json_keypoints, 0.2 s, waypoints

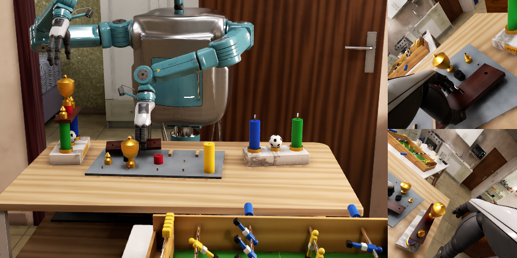R 462 -329 317, 0 0 -100, 100 0 0, 96, tips 15 -12 123, 21 106 124, 4 106 125. L 517 -41 48, -17 -5 -98, -96 -23 17, 48, tips 16 -15 124, 24 -78 125, 7 -78 125. Base. Camera 2275 473 617, -94 -18 -27, -19 98 -1
{"right": {"points": [462.3, -328.8, 436.6, 404.3, -328.9, 316.6, 520.3, -328.8, 316.6], "thumb": [15.0, -12.0, 123.1], "index": [21.2, 105.6, 124.3], "middle": [4.0, 106.3, 125.3]}, "left": {"points": [536.7, -35.0, 166.2, 484.0, -48.5, 54.0, 549.1, -32.9, 42.1], "thumb": [15.6, -15.4, 124.4], "index": [24.3, -78.4, 125.2], "middle": [6.5, -78.3, 124.8]}, "base": [0.0, 0.0, 0.000]}

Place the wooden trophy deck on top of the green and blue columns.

{"right": {"points": [462.1, -328.7, 436.7, 404.1, -328.7, 316.7, 520.1, -328.6, 316.7]}, "left": {"points": [534.4, -15.3, 209.1, 489.7, -27.3, 95.2, 540.9, -15.0, 86.3], "thumb": [17.7, -46.6, 116.8], "index": [22.7, -62.1, 122.2], "middle": [6.0, -61.8, 120.1]}}
